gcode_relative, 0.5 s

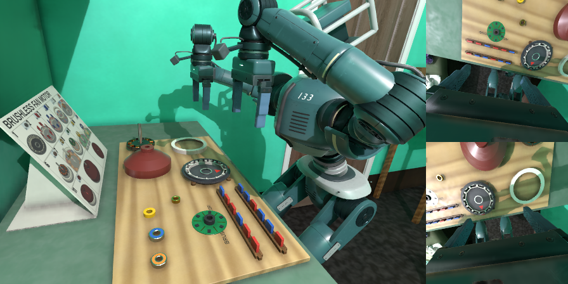R 399 -123 239, 0 0 -100, 0 -100 0, 110. L 377 182 281, 0 0 -100, 0 -100 0, 110. Base. Camera 632 671 431, -31 -87 -38, -95 32 5

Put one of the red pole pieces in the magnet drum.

M100 (base) 14.5 4.8 -0.5
